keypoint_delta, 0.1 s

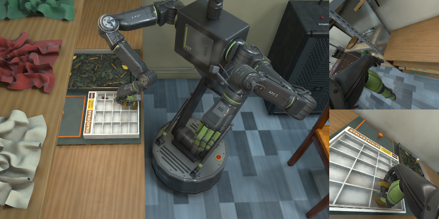R -138 1196 1024, -3 100 0, -98 -3 21, 7, tips 18 31 106, 18 63 108, 6 43 69, -9 41 61, -21 40 55. L 182 846 616, 0 100 0, 72 0 69, 96, tips 15 12 123, 21 -106 124, 4 -106 125, -13 -107 122, -28 -104 102. Base. Camera 1231, 4 77 64, 100 -5 0

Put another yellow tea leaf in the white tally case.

R500500500496500501504500499m500500501r500500500l500499501 L500500500 B500500500
